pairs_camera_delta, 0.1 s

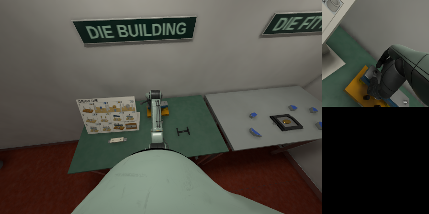R -95 -22 945, 0 61 79, -32 -75 58, 19, tips 22 30 129, 23 83 130, 8 52 90, -13 48 80. Base. Head -6 52. Camera 846, 0 -61 -79

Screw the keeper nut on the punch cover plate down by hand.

position x=+0 y=+0 z=+0 rotation rx=-0.1 ry=+0.0 rz=+0.2 grip=-3 thumb thumb_x=+0 thumb_y=+4 thumb_z=+0 index index_x=+0 index_y=-3 index_z=+0 middle middle_x=+0 middle_y=+0 middle_z=-1 ring ring_x=+0 ring_y=+0 ring_z=+0
